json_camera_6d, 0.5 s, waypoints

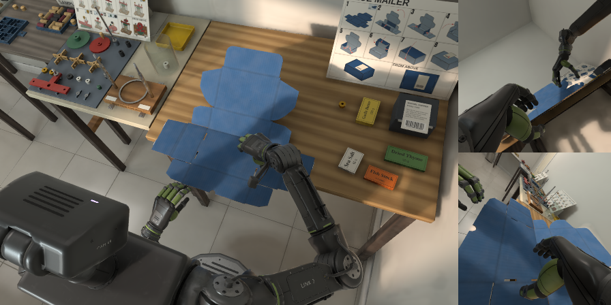R 76 16 1042, 7 31 95, -70 -66 27, 76, tips 15 2 125, 21 92 125, 4 92 125, -12 93 122, -28 94 107. L -144 143 1072, 60 -50 63, -11 73 68, 40, tips 15 -19 124, 21 -75 125, 4 -74 125, -12 -75 122, -28 -77 109. Base. Camera 1866, -14 -48 -87
{"right": {"position": [0.076, 0.016, 1.042], "rotation": [-0.714, 0.680, -0.166, -0.696, -0.665, 0.271], "gripper": 0.076, "thumb": [0.015, 0.002, 0.125], "index": [0.021, 0.092, 0.125], "middle": [0.004, 0.092, 0.125], "ring": [-0.012, 0.093, 0.122], "little": [-0.028, 0.094, 0.107]}, "left": {"position": [-0.144, 0.143, 1.072], "rotation": [0.796, 0.472, -0.378, -0.109, 0.727, 0.678], "gripper": 0.040, "thumb": [0.015, -0.019, 0.124], "index": [0.021, -0.075, 0.125], "middle": [0.004, -0.074, 0.125], "ring": [-0.012, -0.075, 0.122], "little": [-0.028, -0.077, 0.109]}, "base": [0.000, 0.000, 0.000]}

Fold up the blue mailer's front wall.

{"right": {"position": [0.027, -0.027, 1.109], "rotation": [-0.364, 0.860, -0.357, -0.913, -0.255, 0.317], "gripper": 0.076, "thumb": [0.015, 0.002, 0.125], "index": [0.021, 0.092, 0.125], "middle": [0.004, 0.091, 0.125], "ring": [-0.012, 0.093, 0.122], "little": [-0.028, 0.095, 0.107]}, "left": {"position": [-0.139, 0.143, 1.071], "rotation": [0.793, 0.475, -0.381, -0.109, 0.727, 0.678], "gripper": 0.041, "thumb": [0.015, -0.018, 0.125], "index": [0.022, -0.075, 0.125], "middle": [0.004, -0.074, 0.125], "ring": [-0.013, -0.075, 0.122], "little": [-0.027, -0.076, 0.109]}, "base": [0.000, 0.000, 0.000]}
